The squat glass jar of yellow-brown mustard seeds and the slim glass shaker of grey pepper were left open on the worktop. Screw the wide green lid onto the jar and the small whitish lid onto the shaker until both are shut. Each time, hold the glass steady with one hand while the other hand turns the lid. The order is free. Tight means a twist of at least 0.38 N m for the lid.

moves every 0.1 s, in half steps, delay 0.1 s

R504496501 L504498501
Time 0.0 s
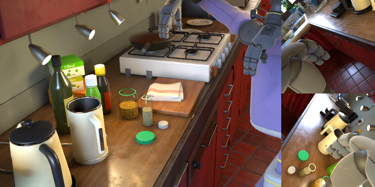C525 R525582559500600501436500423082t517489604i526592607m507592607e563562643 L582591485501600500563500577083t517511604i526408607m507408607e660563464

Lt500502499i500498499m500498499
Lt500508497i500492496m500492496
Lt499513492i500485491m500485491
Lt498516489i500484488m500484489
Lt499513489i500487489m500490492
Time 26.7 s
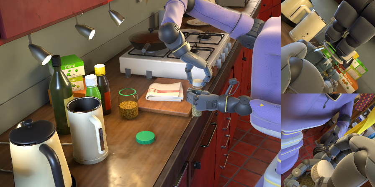C525 R545621531500600500593500462028t517518605i526561606m507561606e543563603 L539636538442499581581501558000t517472602i526466602m507466602e651644489

R504500501500580500500
R505498503500580500500
R507498502500580500500
R507498502500582500500
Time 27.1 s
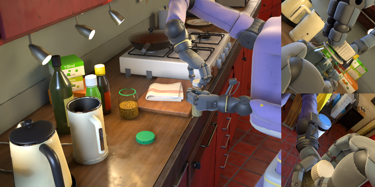C525 R545621531500600500555500417028t516518605i526561606m507561606e546563617 L539636538442499581581501558000t517472602i526466602m507466602e651644489

R506498500501582502500
R507498502501580502500
R507500502500582500500
R508500506502568508500
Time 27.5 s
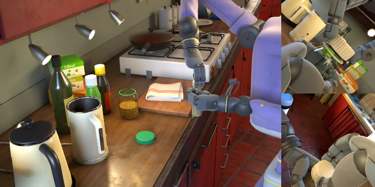C525 R545621531500600500497500400027t516518605i526561606m507561606e557550621 L539636538442499581581501558000t517472602i526466602m507466602e651644489

R525508515515538514500
R527514527527524521500
R500506527527532534500
R488496514515564529500t506536484 Lt504474490i500514489m500505498
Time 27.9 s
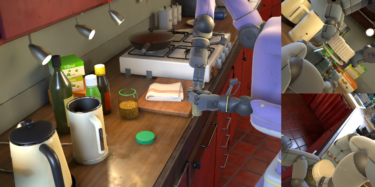C525 R546621533490599510468506406028t515520605i526563607m507563607e572533611 L539636540442499581581502558000t516473602i526466601m507466601e652645491

R494496500497606509500
R502500491479636492500
R503502489467650487500
R502500493472638491500
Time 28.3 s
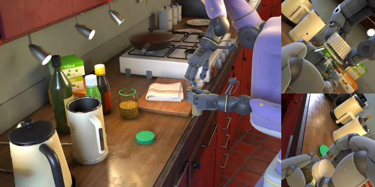C525 R545621532496600509413500450027t514520605i526563606m507563606e569534605 L539636539441499581581501559000t517473602i526466601m507466601e651644491

R504500499487608500500
R504500501498580501500
R504498501502558501500
R504498501502542499500t511536484
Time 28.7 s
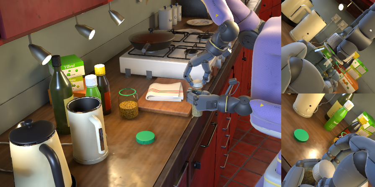C525 R545621531500600499402500522026t511520605i526562606m507562606e561538593 L538636538442500581581500558000t517473602i526466601m507466601e651644489

R504498501502534499500
R504498501502532499500
R504500501502526499500
R504500501502520499500
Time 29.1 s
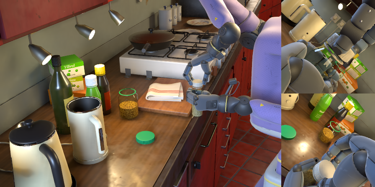C525 R545621531500600500411500545026t510520604i526562606m507562606e558542588 L539636538442500582582501558000t517473602i526466601m507466601e651643489

R504498501500514500500t514536484
R504498501500512500500
R504498501500512500500
R504498501500512500500
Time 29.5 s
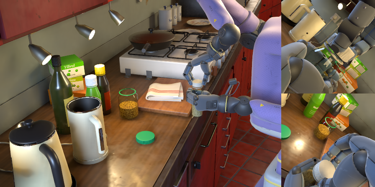C525 R545621531500600500415500553026t511520604i526562606m507562606e556543586 L539636538443500582582501557000t517473602i526466601m507466601e651643489

R502498501500512500500
R502498501500512500500t515537484
R504498501500512500500
R504500501500512500500
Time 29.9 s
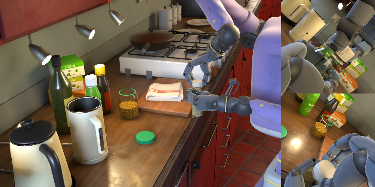C525 R545621531500600500419500559026t511520605i526562606m507562606e556544585 L539636538443500582582501557000t517473602i526466601m507466601e651643489

R504500501500514500500
R504496501500498500500t516537483 L502496501500500500500
hold
hold
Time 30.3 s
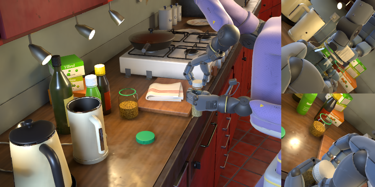C525 R545621531499600500419500559026t511520605i526562606m507562606e555545584 L539636538444499583583501556000t517473602i526466601m507466601e651643489

hold
Rt517538483
R504498499500500500500 Lt502482494i500511492m500504498
R504498501500486500500e490510509 Lt500495499i500503498m500501499
R504498501500476500500e480518518 Lt500501500i500499500m500499500
